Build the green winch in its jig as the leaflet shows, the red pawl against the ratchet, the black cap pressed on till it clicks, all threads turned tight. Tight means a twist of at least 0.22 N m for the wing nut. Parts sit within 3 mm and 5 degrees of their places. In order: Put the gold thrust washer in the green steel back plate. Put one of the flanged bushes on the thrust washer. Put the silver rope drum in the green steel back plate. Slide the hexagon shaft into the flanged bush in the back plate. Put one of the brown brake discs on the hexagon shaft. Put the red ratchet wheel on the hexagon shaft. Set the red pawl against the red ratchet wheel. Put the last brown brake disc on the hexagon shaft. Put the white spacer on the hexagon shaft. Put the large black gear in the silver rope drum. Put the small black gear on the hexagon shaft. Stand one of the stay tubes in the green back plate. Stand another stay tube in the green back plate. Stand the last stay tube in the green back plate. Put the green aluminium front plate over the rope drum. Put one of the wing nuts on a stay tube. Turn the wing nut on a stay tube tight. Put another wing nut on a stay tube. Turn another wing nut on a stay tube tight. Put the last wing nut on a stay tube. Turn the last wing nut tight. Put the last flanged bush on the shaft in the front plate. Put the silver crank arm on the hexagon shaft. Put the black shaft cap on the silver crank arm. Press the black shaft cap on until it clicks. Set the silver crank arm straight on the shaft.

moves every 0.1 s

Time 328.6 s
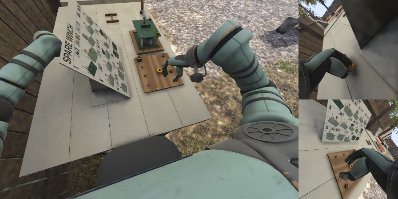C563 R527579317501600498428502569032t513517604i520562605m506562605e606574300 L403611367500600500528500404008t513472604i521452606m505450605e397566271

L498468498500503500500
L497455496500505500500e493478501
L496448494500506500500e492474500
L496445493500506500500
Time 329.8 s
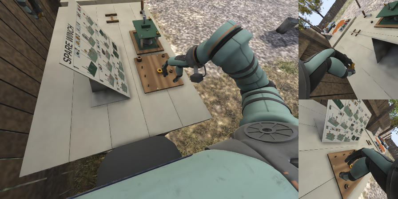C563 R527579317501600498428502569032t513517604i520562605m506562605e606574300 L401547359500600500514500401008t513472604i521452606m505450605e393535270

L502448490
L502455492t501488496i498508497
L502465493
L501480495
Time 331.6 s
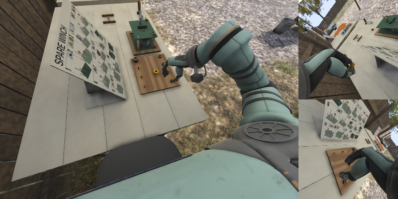C563 R527579317501600498428502569032t513517604i520562605m506562605e608574300 L402526356500600500514500401008t512472604i521452606m505450605e400522272

B500461500
B500455500
B500450500
B500445500
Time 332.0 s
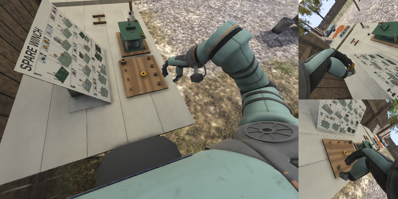C563 R527579317501600498428502569032t513517604i520562605m506562605e606574300 L402526356500600500514500401008t512472604i521452606m505450605e399522272

B500440500
B500436500
B500433500
B500431500
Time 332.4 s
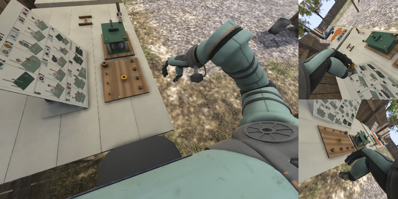C563 R527579317501600498428502569032t513517604i520562605m506562605e606574300 L402526356500600500514500401008t512472604i521452606m505450605e398522272

B500430499
B500429499
B500430500
B500432500
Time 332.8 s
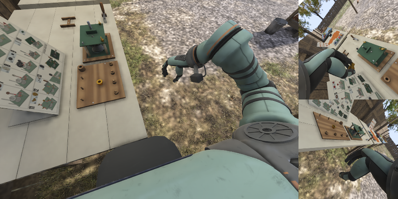C563 R526579317501600498428502569032t513517604i520562605m506562605e606574300 L402526356500600500514500401008t512472604i521452606m505450605e398522272

B500434500
B500436500
B500440500
B500445500
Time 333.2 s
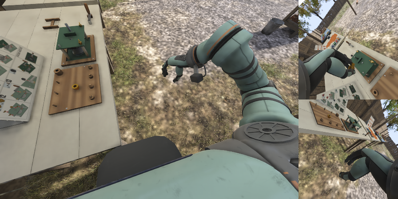C563 R526579317501600498428502569032t513517604i520562605m506562605e605574299 L402526356500600500514500401008t512472604i521452606m505450605e398522272

B500450500
B500456500
B500462500
B500468500
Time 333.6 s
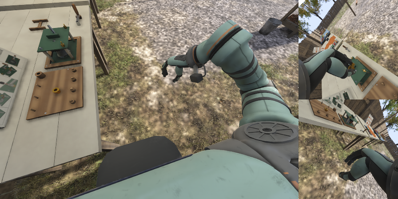C563 R526579317501600498428502569032t513517604i520562605m506562605e605574300 L402526356500600500515500401008t512472604i521452606m505450605e397522271

B500476500
B500483500
B500491500
hold
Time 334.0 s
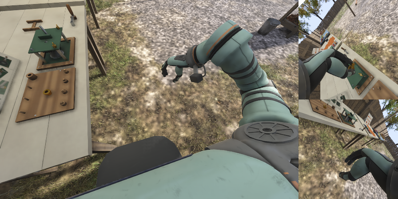C563 R526579317500600498428502569032t513517604i520562605m506562605e605574300 L401526356500600500515500401008t512472604i521452606m505450605e397522271

hold
hold
hold
hold
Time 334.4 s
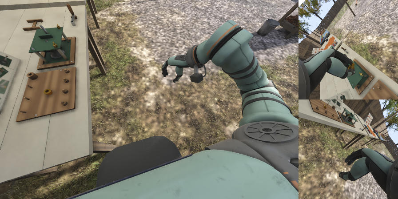C563 R527579317501600498428502569032t513517604i520562605m506562605e606574300 L402526356500600500514500401008t512472604i521452606m505450605e399522272

hold
hold
hold
hold
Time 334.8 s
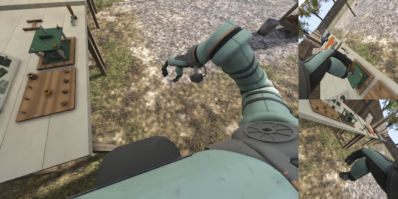C563 R526579317501600498428502569032t513517604i520562605m506562605e606574300 L402526356500600500514500401008t512472604i521452606m505450605e398522272

B502498503
B506494508
B510490514
B514486520
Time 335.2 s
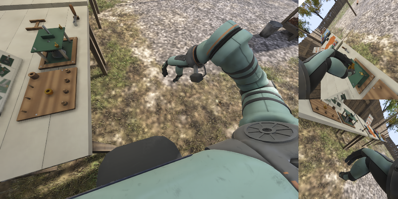C563 R527579318501600498428502569032t513517604i520562605m506562605e606574301 L402526356500600500515500401008t512472604i521452606m505450605e399523273

B518482526
B523478531
B527474537
B530471542
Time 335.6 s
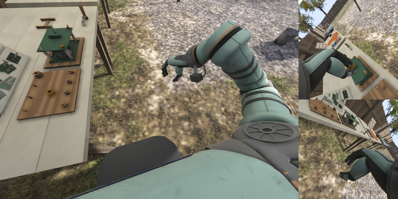C563 R526579318501600498428502569032t513517604i520562605m506562605e606574300 L402526356500600500514500401008t512472604i521452606m505450605e399523273

B534467547
B538464552
B541462556
B544460560
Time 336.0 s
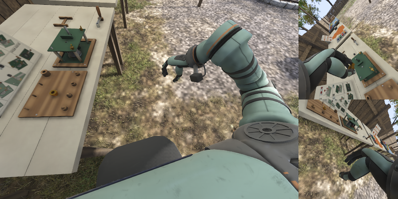C563 R526579318501600498428502569032t513517604i520562605m506562605e605574300 L402526356500600500514500401008t512472604i521452606m505450605e398523273

B547458563
B548456566
B550454568
B552453570
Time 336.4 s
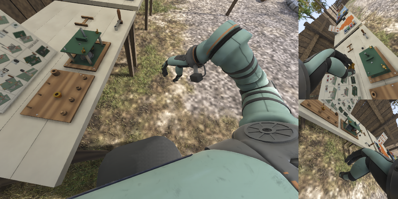C563 R526579318501600498428502569032t513517604i520562605m506562605e606574300 L402526356500600500514500401008t512472604i521452606m505450605e398522272

B553452571
B553451572
B554451573
B554452572
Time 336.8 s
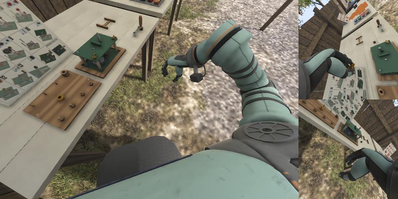C563 R526579317501600498428502569032t513517604i520562605m506562605e605574300 L402526356500600500514500401008t512472604i521452606m505450605e398522272

B553452571
B552453570
B551454569
B549456566
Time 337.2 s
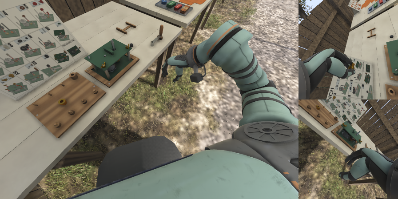C563 R526579317501600498428502569032t513517604i520562605m506562605e605574300 L402526356500600500514500401008t512472604i521452606m505450605e398522272

B547457564
B544459560
Li498509497 B541462557
B538465553
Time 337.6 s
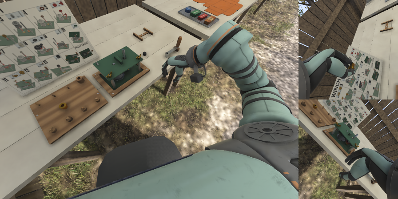C563 R526579317501600498428502569032t513517604i520562605m506562605e605574299 L402526356500600500514500401008t512472604i521452606m505450605e397522271

B535467548
B532470543
B528473539
B524477533
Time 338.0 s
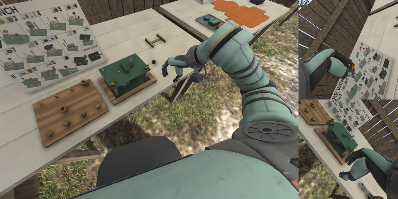C563 R526579317501600498428502569032t513517604i520562605m506562605e606574299 L402526356500600500514500401008t512472604i521453606m505451605e398522271

B520480528
B515485522
B511489516
B507493509
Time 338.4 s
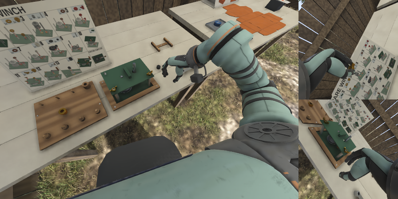C563 R526579317501600498428502569032t513517604i520562605m506562605e606573299 L402526356500600500514500401008t512472604i521453606m505451605e398522271

B503497504
hold
hold
hold
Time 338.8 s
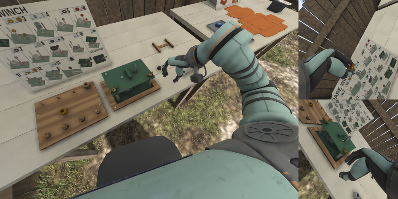C563 R527579317501600498428502569032t513517604i520562605m506562605e606574300 L402526356500600500514500401008t512472604i521453606m505451605e398522272

hold
hold
hold
hold
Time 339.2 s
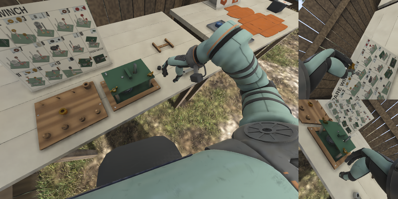C563 R526579317501600498428502569032t513517604i520562605m506562605e606574300 L402526356500600500514500401008t512472604i521453606m505451605e398522272

hold
hold
hold
L502499497
L506499495500501500500
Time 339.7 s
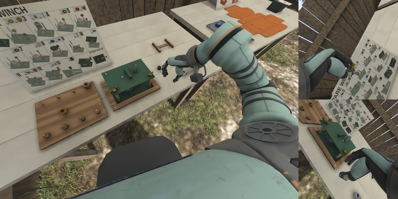C563 R527579317501600498428502569032t513517604i520562605m506562605e606574300 L403526355500600500514500401008t512472604i521453606m505451605e398523272

L514500491500502500500
L524504486500504500500
L531512482500505500500
L536521480500506499500
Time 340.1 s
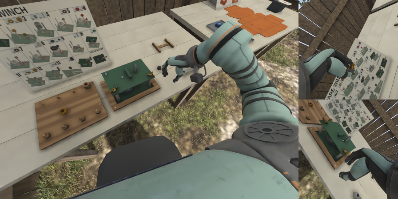C563 R526579317501600498428502569032t513517604i520562605m506562605e606574300 L414530350499600500508500400008t512472604i521453606m505451605e394526269

L537527479500506499500
L537530480499506499500
L536531480499506500500
L536531480500506499500
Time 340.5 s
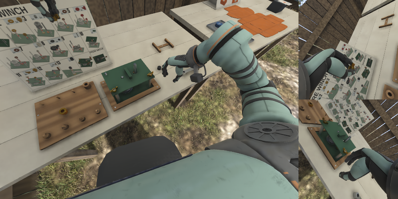C563 R526579317501600498428502569032t513517604i520562605m506562605e606574300 L430544341499600500499500400008t512472604i521453606m505451605e389533266

L536532480500506499500
L535532480499506499500
L535532481499506499500
L534532482500506500500
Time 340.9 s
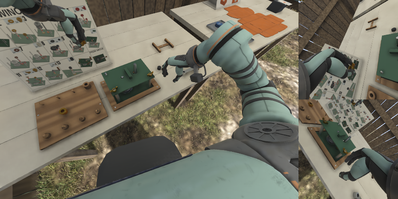C563 R526579317501600498428502569032t513517604i520562605m506562605e606574300 L445559334500600500491500400008t512472604i521453606m505451605e388540266

L531535483500505500500
L525538485499504499500e505527505
L517538490499503499500
L509535494
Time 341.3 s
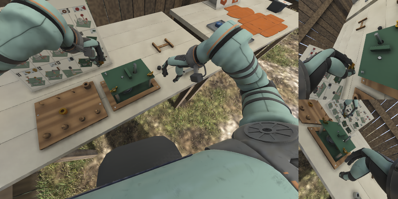C563 R526579317501600498428502569032t513517604i520562605m506562605e606574300 L455576329500600500485500401008t512472604i521453606m505451605e390550268

L503528496
L501520498t503487496i497508496m501505498
L500512499
L500505499
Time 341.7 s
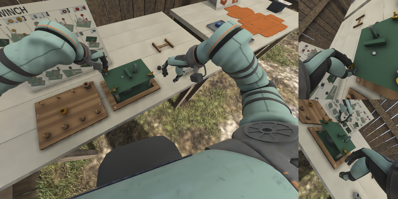C563 R526579317501600498428502569032t513517604i520562605m506562605e606574300 L456584328500600500485500401008t513472604i520453605m506450605e390556267

hold
L499499499
hold
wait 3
L501500499
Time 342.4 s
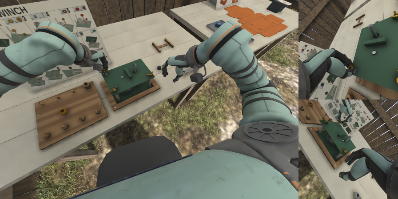C563 R526579317501600498428502569032t513517604i520562605m506562605e606574300 L455585328500600500485500401008t513473604i520453605m506450605e390557267

L501502499
L500503499
L500503499
L500503499i499508497m499505498
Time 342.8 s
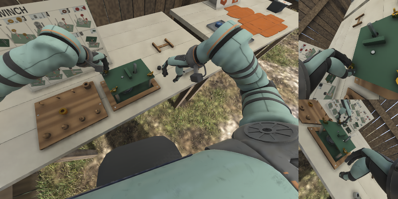C563 R526579317501600498428502569032t513517604i520562605m506562605e606574300 L456587328500600500485500401008t513473604i520453605m506450605e390558267

L500503499
L500502499
hold
hold
L500500498
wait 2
Lt501493498i499504499m500503499
Lt499500500i500500501m500501500
Lt500501500i500499500m500499500
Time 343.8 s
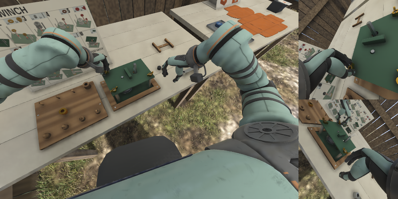C563 R526579317501600498428502569032t513517604i520562605m506562605e606574300 L456588328500600500485500401010t512473605i521452606m505449606e390559266

Lt500502500i500499499m500498500
Lt501502500i500498499m500498500
Lt501503500i500497500m500497500
Lt500508500i500489500m500491499
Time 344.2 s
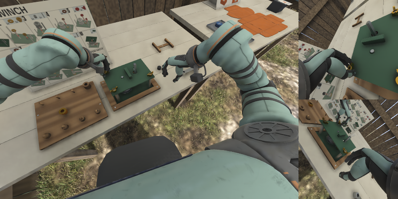C563 R526579317501600498428502569032t513517604i520562605m506562605e606574300 L456588328500600500485500401016t513476605i521449605m505446606e390559266

L500498499t500508500i499489500m500491499
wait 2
Lt500501500
hold
L500498498
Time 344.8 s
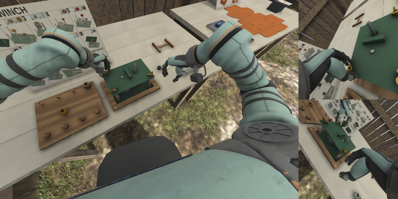C563 R526579317501600498428502569032t513517604i520562605m506562605e606574300 L456588328500600500485500401032t513483605i520439605m505438605e390559266

L501497497
L502496496
L503495495
L506495493
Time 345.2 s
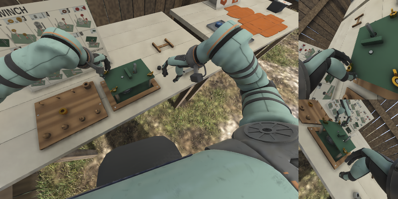C563 R526579317501600498428502569032t513517604i520562605m506562605e606574300 L457587327500600500485500401032t513483605i520439605m505438605e390558267

L510496491
L510497488
L505498484
L498499483
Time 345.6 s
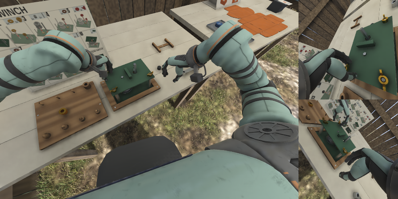C563 R526579317501600498428502569032t513517604i520562605m506562605e606574300 L460586322500600500485500401033t513483605i520439605m505435605e390557267

L491499486m500504500
L489495490
L490488496500500500500m500506500
L487488508m499506499
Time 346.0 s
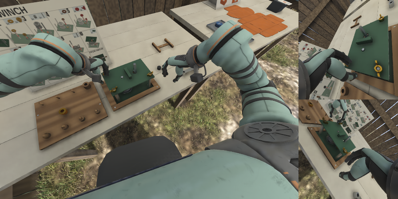C563 R526579317501600498428502569032t513517604i520562605m506562605e606574300 L457584319500600500485500401032t513483605i520439605m506437606e387555264

L480494523e499505497
L481502525m499500499
L491509513m500498500
L505509503
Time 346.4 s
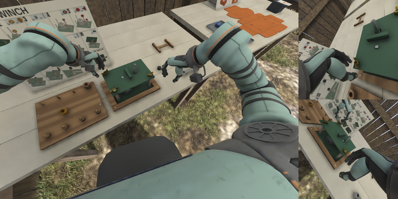C563 R526579318501600498428502569032t513517604i520562605m506562605e606574300 L450585327500600499485499401031t513483605i520439605m505440605e387558263

L520503498
L525499495m500499500
L521499491
L513499487
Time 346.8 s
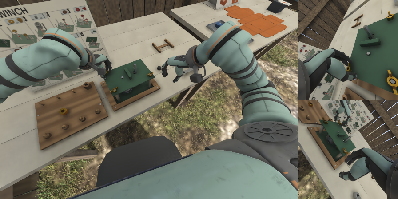C563 R526579317501600498428502569032t513517604i520562605m506562605e606574300 L459587326500600500485500401032t513483605i520438605m505438605e391558267

L505498484
L498498483
L491499485
L488495490m500505499
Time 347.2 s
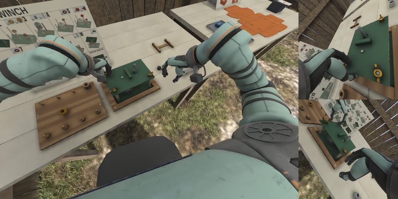C563 R526579317501600498428502569032t513517604i520562605m506562605e606574299 L459587320500600500485500401034t513483605i520439605m506434606e388557265

L490488496m500506499
L488487508m500506499
L480493523
L480501525m499501500
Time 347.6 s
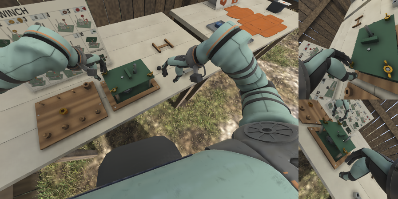C563 R526579318501600498428502569032t513517604i520562605m506562605e605574300 L453583324500600500485500401031t513483605i520439605m506441605e386556263

L491509514m499498500
L506509503e506513505
L520504497
L525500495
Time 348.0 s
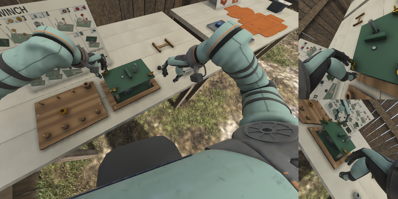C563 R527579317501600498428502569032t513517604i520562605m506562605e606574300 L454586327500600500485500401032t513483605i519439605m505439605e389559265

L521498492
L513498487
L505498483
L497499483m501502500
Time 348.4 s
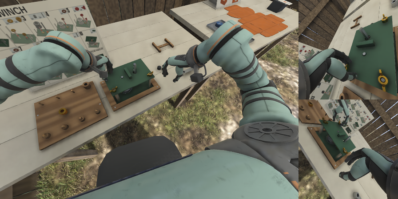C563 R526579317501600498428502569032t513517604i520562605m506562605e606574299 L460586322500600500485500401033t513483605i520439605m505436605e391558267

L490499486
L489495490m501505500
L491488496
L488487508m499506499
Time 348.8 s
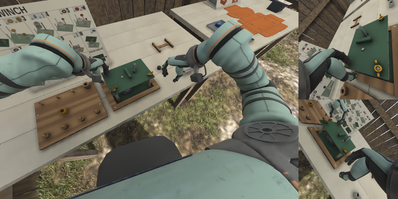C563 R526579317501600498428502569032t513517604i520562605m506562605e606574300 L457584319500600500485500401033t513483605i520439605m507437606e387556264

L479493523
L480502524m499501499
L491509513m500498500
L506509503
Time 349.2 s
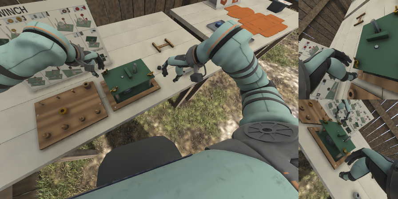C563 R527579317501600498428502569032t513517604i520562605m506562605e606574300 L451585327500600499485499401031t513483605i520439605m506441605e387558263

L520504498
L525499495
L521498491
L513498487
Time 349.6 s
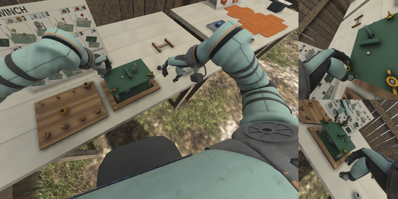C563 R526579317501600498428502569032t513517604i520562605m506562605e606574300 L459586325500600500485500401032t513483605i520438605m506438605e391558267

L505499484
L497499483e494503493
L490499485
L488495491m499504499
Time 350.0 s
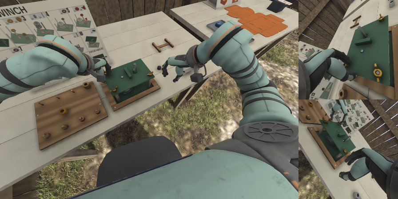C563 R526579317501600498428502569032t513517604i520562605m506562605e606574300 L458586319500600500485500401034t513483605i520439605m506435606e388558265

L491488496m499505499
L488487507m499505499
L480493523m499504499
L480498524m499501500
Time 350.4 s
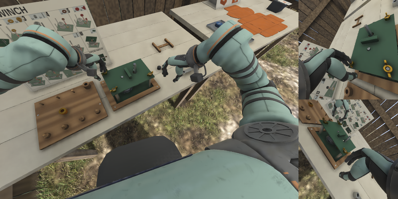C563 R526579317501600498428502569032t513517604i520562605m506562605e606574300 L453583324500600500485500401031t513483605i520439605m505440605e386556263

L489499512m500499500
L497499502m500498501
hold
hold
